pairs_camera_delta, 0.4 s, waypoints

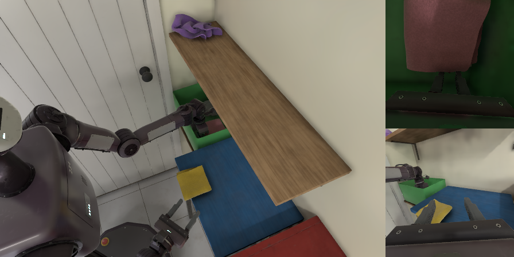R -16 283 871, 58 -61 55, 82 43 -38, 64. L 47 43 1281, 13 66 74, 36 66 -66, 24. Base. Camera 1800, -5 -61 -79

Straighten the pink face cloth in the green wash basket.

R: position x=+0 y=+0 z=+0 | L: position x=+2 y=+6 z=+7 rotation rx=+0.4 ry=-0.3 rz=+0.2 | base forward=+0 left=+0 turn_left=+0.0
